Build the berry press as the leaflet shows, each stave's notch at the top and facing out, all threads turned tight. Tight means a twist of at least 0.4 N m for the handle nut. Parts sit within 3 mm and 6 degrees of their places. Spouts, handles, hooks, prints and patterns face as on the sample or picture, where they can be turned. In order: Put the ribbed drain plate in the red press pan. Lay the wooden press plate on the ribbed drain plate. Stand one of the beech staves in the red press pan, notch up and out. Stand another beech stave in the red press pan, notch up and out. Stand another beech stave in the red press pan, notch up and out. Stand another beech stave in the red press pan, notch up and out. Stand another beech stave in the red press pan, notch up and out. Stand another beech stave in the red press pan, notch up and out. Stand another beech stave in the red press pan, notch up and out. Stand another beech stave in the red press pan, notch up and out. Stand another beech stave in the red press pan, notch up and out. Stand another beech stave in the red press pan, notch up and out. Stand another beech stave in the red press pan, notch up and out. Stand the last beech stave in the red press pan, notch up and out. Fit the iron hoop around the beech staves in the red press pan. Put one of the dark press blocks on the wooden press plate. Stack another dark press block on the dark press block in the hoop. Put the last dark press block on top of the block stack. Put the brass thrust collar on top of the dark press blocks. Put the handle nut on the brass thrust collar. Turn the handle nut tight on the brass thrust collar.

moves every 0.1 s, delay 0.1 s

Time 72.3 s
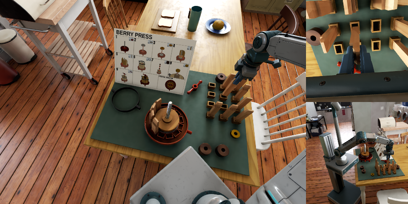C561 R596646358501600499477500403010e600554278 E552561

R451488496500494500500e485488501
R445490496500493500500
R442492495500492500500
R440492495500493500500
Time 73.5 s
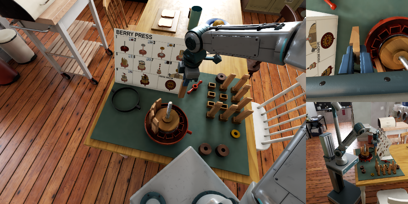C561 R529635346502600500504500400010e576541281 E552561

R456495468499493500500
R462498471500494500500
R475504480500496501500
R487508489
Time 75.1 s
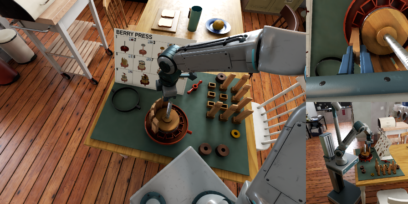C561 R510644333501600500514500401010e566539283 E552561

Re499502503
R500503500
hold
hold
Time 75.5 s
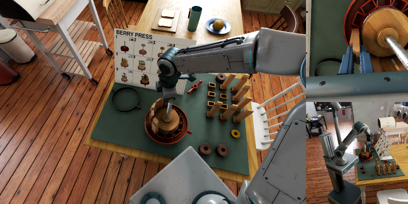C560 R510646333501600500514500401010e566540285 E552561

R501503500500500500514
hold
hold
hold
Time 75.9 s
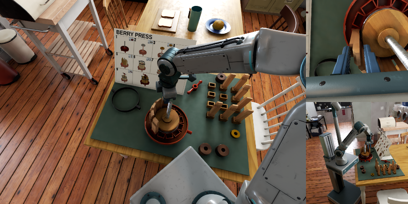C560 R510646333501600500514500401024e566540285 E552561

R500496499
R500485499
R505478502
R514481506500501500500
R527488513500502500500
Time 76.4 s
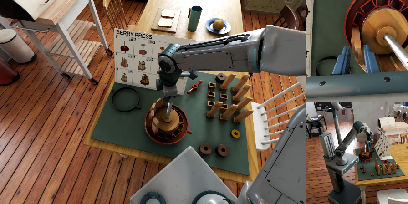C560 R511641333501600500514500401024e566538282 E552561

R540494519500504500500
R549497522500506500500
R552499523500507500500
R552500524500507500500e524509498
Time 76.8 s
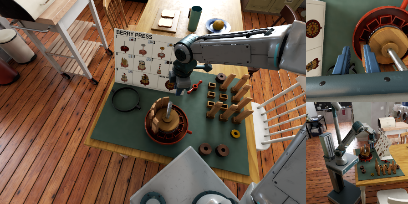C561 R525638340501600500509500400024e573538279 E552561

R552501524500506500500e524511500
R552501524500506500500e522512501
R552501524501506500500e520512501
R551501523501506500500
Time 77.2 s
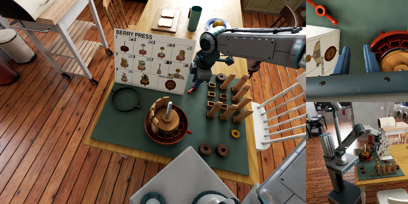C561 R546638349501600499500499400024e582542279 E552561

R552502523500505500500
R552502524500505500500
R552503524500506500500
R551503523501507500500
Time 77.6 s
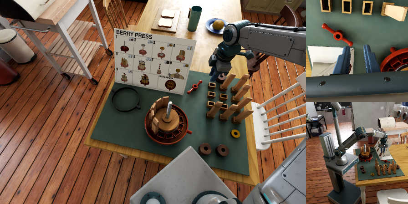C561 R568638359500600500492500400024e590548280 E552561

R551504523501507500500
R551506523500507500500
R550509523500506500500
R541514519500505500500e510528513
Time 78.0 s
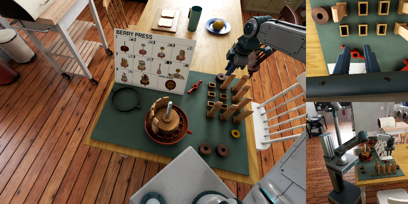C560 R589640369500600500482500402024e596557285 E552561

R528517512e509524510
R515515506500502499500
R506508503501501499500
hold
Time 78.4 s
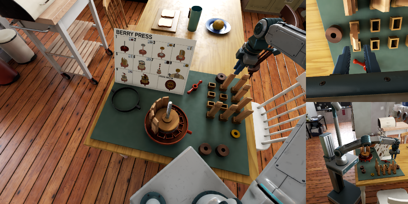C561 R601646374500600499477499403024e599567289 E552561

hold
hold
hold
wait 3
R499507500500500499500
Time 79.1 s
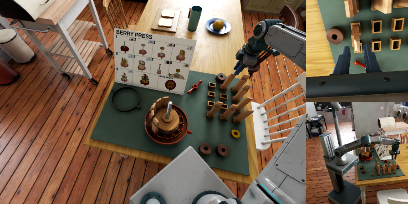C561 R601646375500600500477500403024e599567289 E552561

R498515500499500498500
R498521500
R499521500
R500518499
